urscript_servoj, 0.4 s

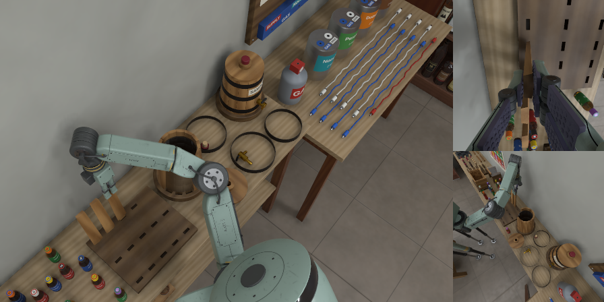R joints 10 123 -82 73 -54 111 131, 645 278 194, -12 -6 -99, -85 -50 14, 10. Torso joints 611. Base. Camera -23 193 1496, 46 -21 -86, -33 -94 6
servoj([0.1743, 2.1445, -1.4386, 1.2807, -0.9445, 1.9357, 2.2857])
rq_move(235)
set_torso([0.611])
set_base([0.000, 0.000, 0.0000])

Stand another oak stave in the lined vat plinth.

servoj([0.1722, 2.1500, -1.4361, 1.2708, -0.9407, 1.9441, 2.2831])
rq_move(255)
